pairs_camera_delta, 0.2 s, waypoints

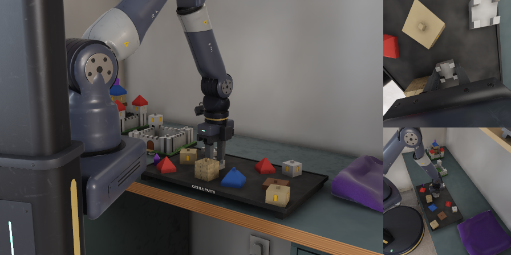R 66 101 1317, -1 97 26, 65 -19 74, 39. Base. Camera 1202, 1 -97 -25

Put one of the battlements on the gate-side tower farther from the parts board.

position x=+0 y=-11 z=-3 rotation rx=+0.0 ry=+0.0 rz=+0.1 grip=-10 | base forward=+0 left=+0 turn_left=+0.0
